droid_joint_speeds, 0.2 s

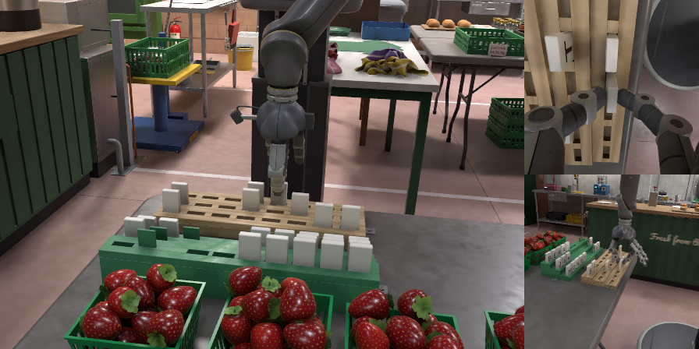R joints -50 73 -39 123 93 45 94, 433 56 68, 0 0 -100, -100 -4 0, 8, tips 0 -17 176, 30 120 161, 0 15 179, -30 120 161. Torso joints 925. Base. Camera 1423 217 500, -91 -18 -38, -20 98 2

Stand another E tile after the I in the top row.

[-0.05, -0.29, -0.12, 0.16, -0.28, -0.02, 0.14, 1.00, 0.000, 0.000, 0.000, 0.000, -0.021, 0.017, 0.000, 0.000, 0.000, 0.000, -0.027, 0.018, 0.000, 0.000, 0.000, 0.00]
